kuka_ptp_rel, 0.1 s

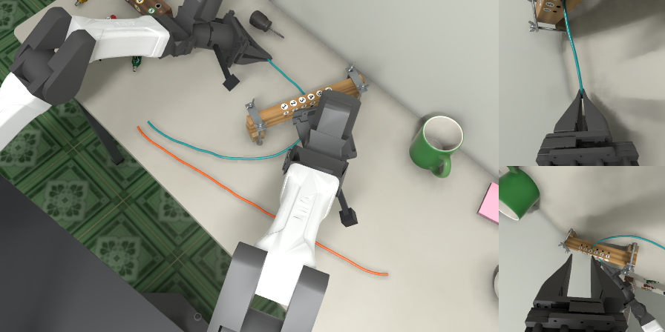R joints 17 29 97 8 86 -32, 574 -152 138, 67 28 -69, -64 68 -35, 34. L joints 8 73 56 -4 67 84, 710 98 38, 69 -49 -54, -53 17 -83, 3. Camera 177 -268 941, 31 24 -92, 62 -79 0

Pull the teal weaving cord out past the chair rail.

L: PTP_REL {A1 -0.79, A2 -0.01, A3 0.05, A4 -0.11, A5 -0.02, A6 -0.02}
L: GRIP(0.0)
